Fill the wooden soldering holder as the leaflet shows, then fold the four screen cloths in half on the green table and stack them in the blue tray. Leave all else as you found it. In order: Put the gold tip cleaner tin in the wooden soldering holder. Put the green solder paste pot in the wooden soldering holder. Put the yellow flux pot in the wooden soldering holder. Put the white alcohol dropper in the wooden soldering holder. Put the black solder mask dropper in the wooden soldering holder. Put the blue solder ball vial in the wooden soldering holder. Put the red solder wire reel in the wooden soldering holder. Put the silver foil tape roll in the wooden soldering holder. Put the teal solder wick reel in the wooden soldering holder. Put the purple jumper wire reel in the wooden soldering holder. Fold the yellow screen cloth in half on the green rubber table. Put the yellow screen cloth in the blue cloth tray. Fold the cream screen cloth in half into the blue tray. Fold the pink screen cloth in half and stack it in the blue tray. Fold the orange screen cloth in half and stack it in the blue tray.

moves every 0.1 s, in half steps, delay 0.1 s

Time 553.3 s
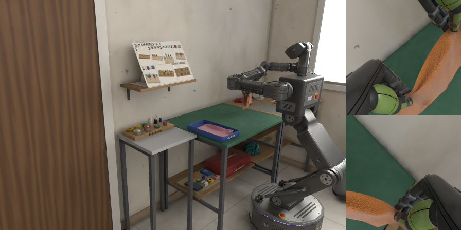C518 R664626823500600500417500557000t515537625i522551626m504551627r487547622l472549610e761583815 L649631786500600500568500426000t515463626i520448626m504448627r487453622l472451609e606594721

B500501503
B500503510
B500505521
B500507531
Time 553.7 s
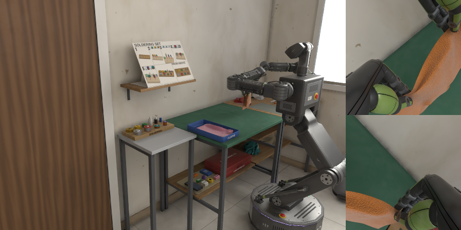C518 R659626821500600500416500554000t515537625i522551626m504551627r487547622l472549610e756583815 L646631784499600500570500428000t515463626i520448626m504448627r487453622l472451609e604594717

B500510539
B500512547
B500514555
B500515563
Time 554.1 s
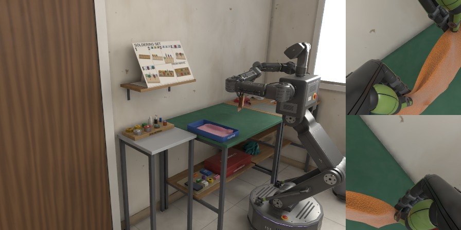C518 R638626809500600500409500542000t515537625i522551626m504551627r487547622l472549610e735583817 L630631770500600500579500439000t515463626i520448626m504448627r487453622l472451609e598594698

B500517569
B499518573
B499519576
R502496496 B499520579
